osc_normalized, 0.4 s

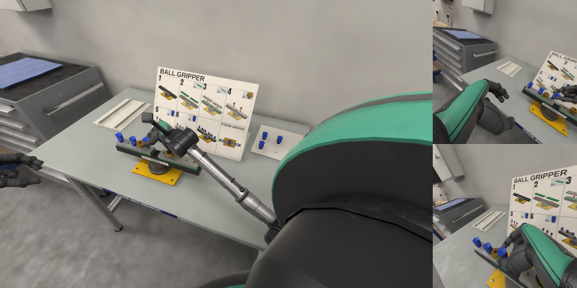R 568 -194 136, 58 50 -64, 69 -72 6, 7, tips 15 30 124, 16 60 125, 7 45 63, -10 43 55, -22 42 50. L 588 93 183, -15 -75 -64, -98 20 0, 40, tips 15 -19 124, 24 -75 125, 7 -74 125, -10 -40 66, -22 -39 59. Base. Head -42 43. Camera 73 -55 567, 53 -49 -70, -67 -74 2

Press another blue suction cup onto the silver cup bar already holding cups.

[0.011, 0.002, -0.062, -0.003, 0.039, 0.000, 1.00, 0.000, 0.000, 0.000, 0.000, 0.000, 0.000, 0.000, 0.000, 0.000, 0.000, 0.000, 0.000, 0.000, 0.000, 0.000, 0.000, 0.000, 0.000, 0.000, 0.000, 0.000, 0.16, 0.000, 0.000, 0.000, 0.000, 0.000, 0.000, 0.000, 0.000, 0.000, 0.000, 0.000, 0.000, 0.000, 0.000, 0.000, 0.000, 0.000, 0.000, 0.000, 0.000]
